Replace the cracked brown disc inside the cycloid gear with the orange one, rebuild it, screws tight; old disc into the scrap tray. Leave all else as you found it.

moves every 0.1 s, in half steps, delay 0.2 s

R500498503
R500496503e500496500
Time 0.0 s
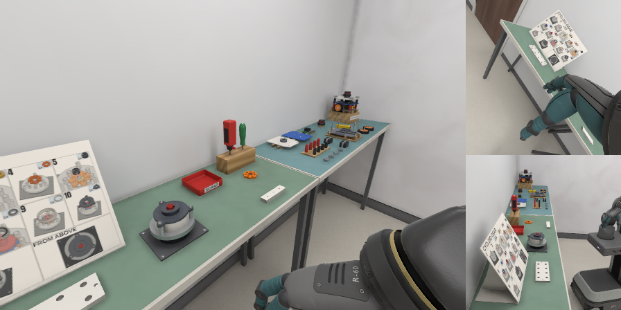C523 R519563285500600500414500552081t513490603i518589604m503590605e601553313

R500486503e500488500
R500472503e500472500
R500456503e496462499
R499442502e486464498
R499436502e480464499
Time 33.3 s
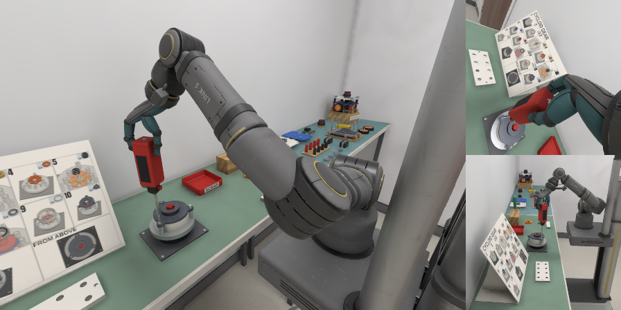C523 R454542364502600501404501527036t514514605i518562605m504562605e525540316

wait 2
R502500501
R502504501
R502508501
R500512503
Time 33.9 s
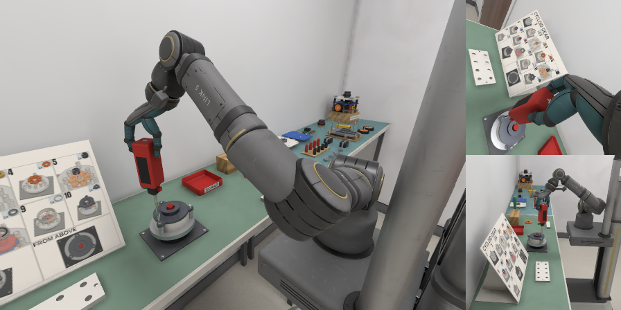C523 R454542364502600502404501527036t514514605i518562605m504562605e525541316

R500514503
R500516503
hold
hold
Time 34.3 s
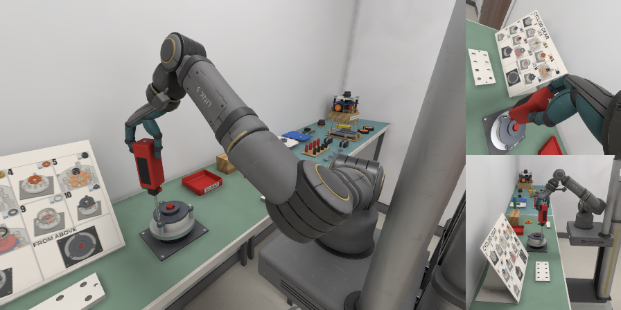C523 R454543365501600502404501527035t515514605i517562605m504562605e526541315

R497514503
hold
hold
R499514502
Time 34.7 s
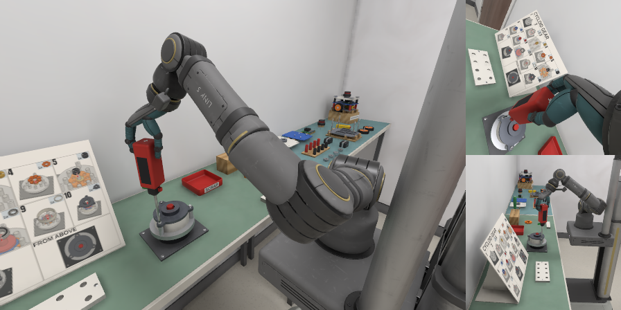C523 R454543365501600502404501527035t515514605i517562605m504562605e526541316

hold
R499514502
hold
hold
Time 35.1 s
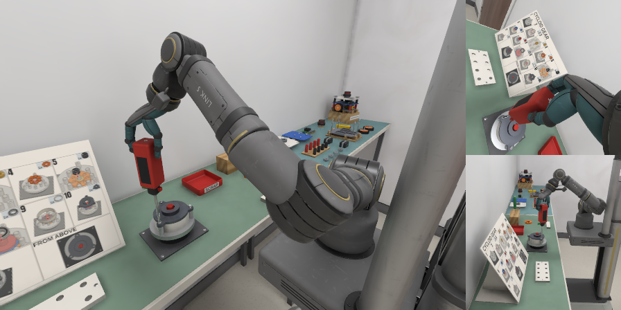C523 R454543364501600502404501527035t515514605i517562605m504562605e526541316

hold
hold
R499514502
hold
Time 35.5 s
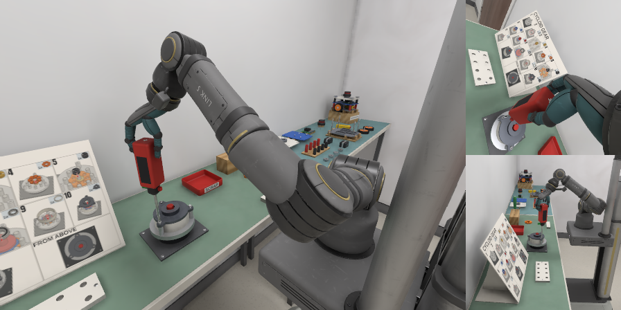C523 R454542364501600502404500527035t515514605i517562605m504562605e526541316

hold
hold
R497514503
hold
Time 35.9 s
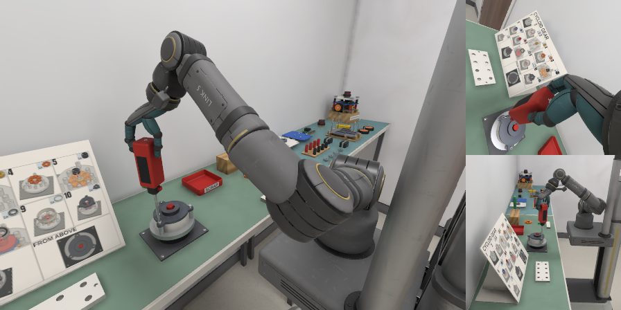C523 R454542364501600502404501527035t515514605i517562605m504562605e526541316

hold
hold
hold
hold
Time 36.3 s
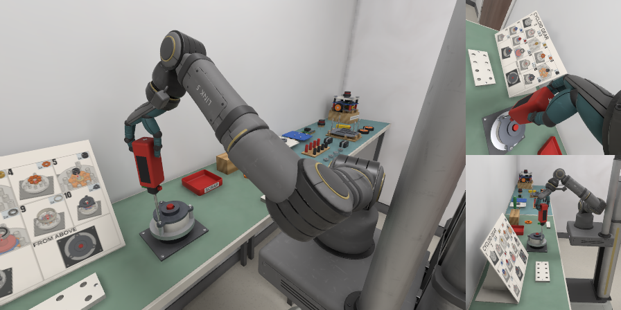C523 R454542364501600502404501527035t515514605i517562605m504562605e525540316

hold
hold
R499514502
hold
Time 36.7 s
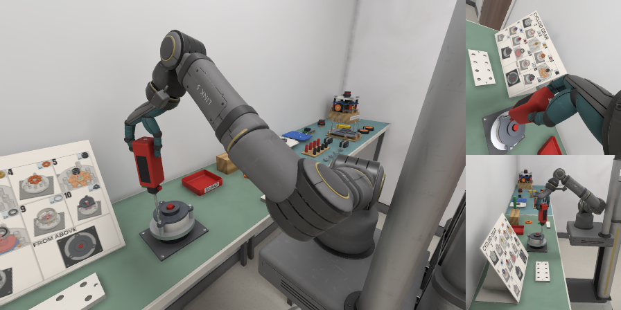C523 R454542364501600502404501527035t515514605i517562605m504562605e525540316

hold
hold
hold
hold
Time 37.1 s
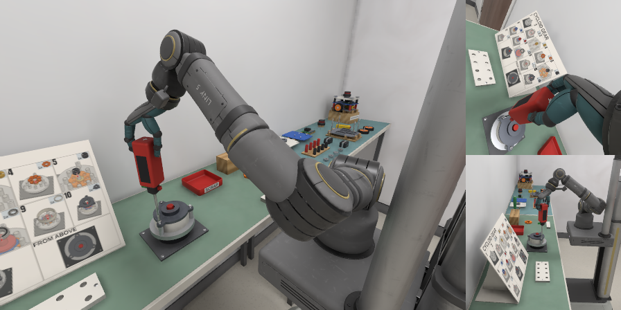C523 R454542364501600502404501527035t515514605i517562605m504562605e526540316

hold
hold
R499500504
R499484504
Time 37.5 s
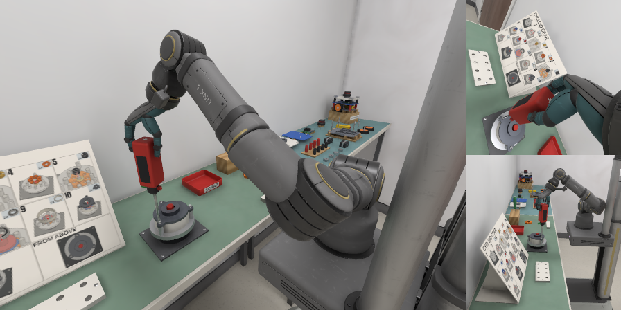C523 R454542364501600502404501527035t515514605i517562605m504562605e526540316

R497472513
R495464527
R488470558
R480484585
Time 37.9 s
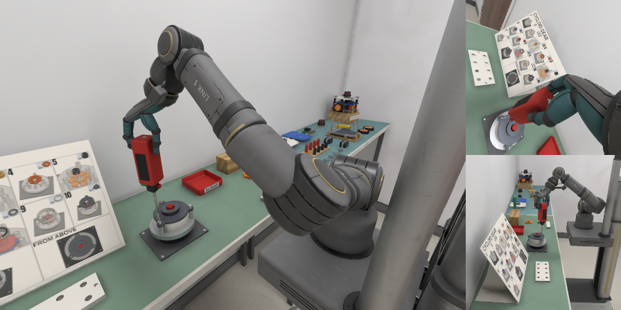C523 R454539366502600502404501527036t515514605i518562605m504562605e525538318

R474492601
R477498598
R483502575
R490506549
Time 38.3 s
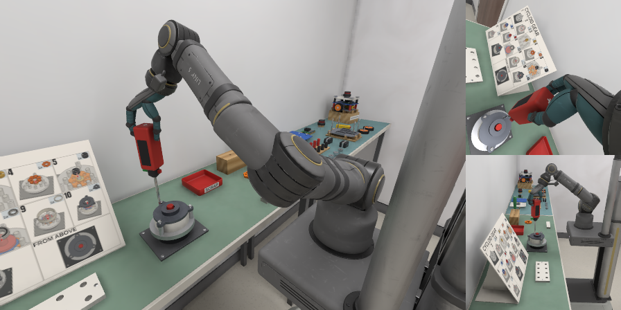C523 R450537381502600501404502527036t515514605i518562605m504562605e519533328

R495512525
R498514512
R502512504
R502504501
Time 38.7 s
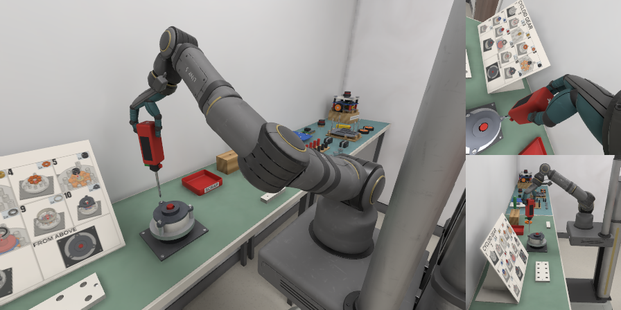C523 R448539387502600501404502527036t515514605i518562605m504562605e517533332

hold
hold
hold
R503502503
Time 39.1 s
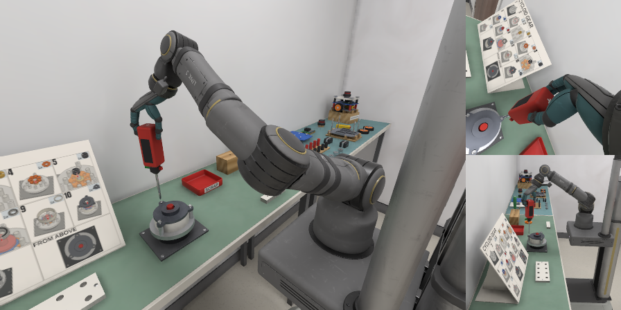C523 R448540387502600501404501527036t515514605i518562605m504562605e517533331

R503506503
R503512503
R500512503
R500508503
hold
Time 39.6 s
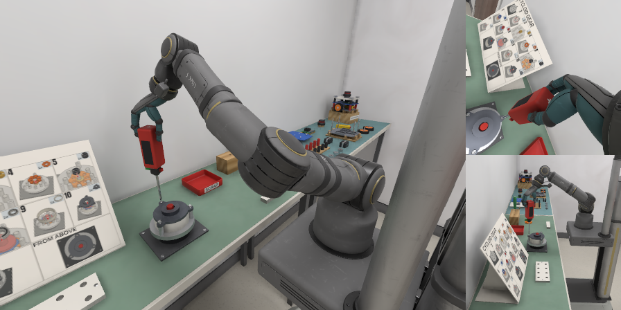C523 R448542387502600502404501527036t515514605i518562605m504562605e517534330

hold
hold
R502502501e496510499
R502504501
R503508503
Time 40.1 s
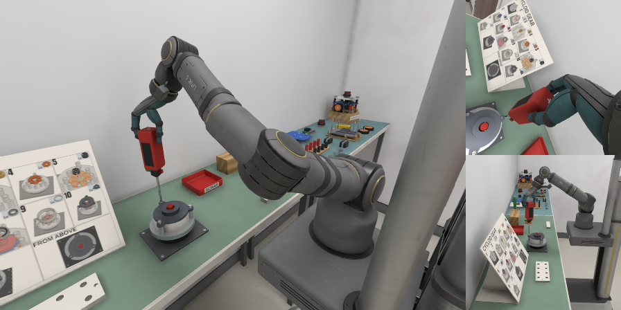C523 R448542387502600501404501527036t515514605i518562605m504562605e517534330

R503512503501500498500
R500514503
R499516502
hold
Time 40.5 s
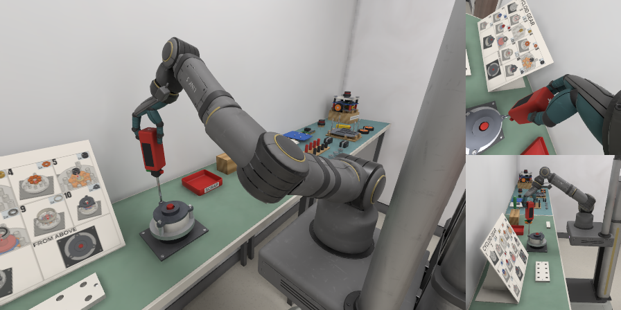C523 R449543387502600502404501527035t515514605i517562605m504562605e516536330

hold
hold
R500514503498500499500
hold
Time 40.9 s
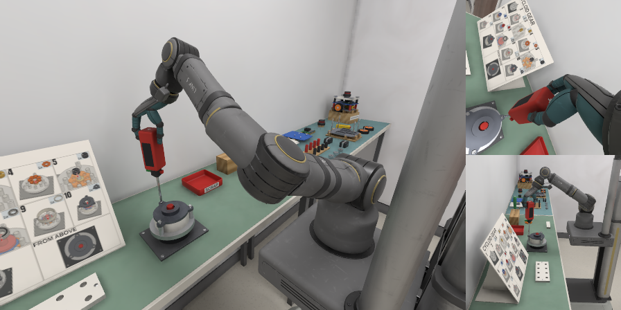C523 R449543387502600502404501527035t515514605i517562605m504562605e516536330

hold
hold
hold
R497514503
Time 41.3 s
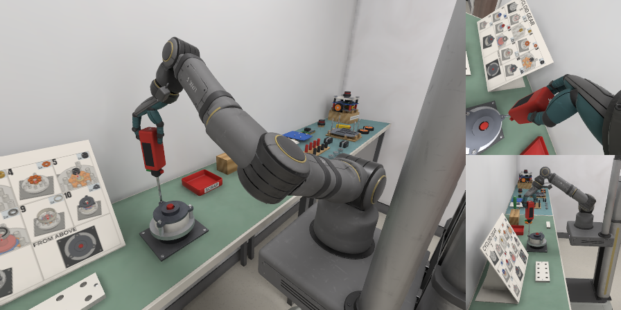C523 R449543387501600502404501527035t515514605i517562605m504562605e516536330

hold
hold
hold
hold
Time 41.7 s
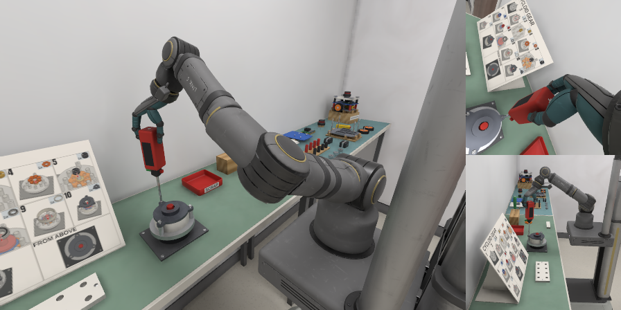C523 R449542387502600502404501527035t515514605i517562605m504562605e516535330

hold
hold
hold
R499516502
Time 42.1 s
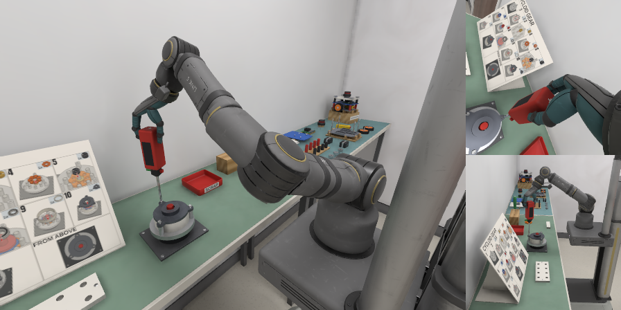C523 R449542387501600502404501527035t515514605i517562605m504562605e516535330

hold
hold
R497516503
R497516503
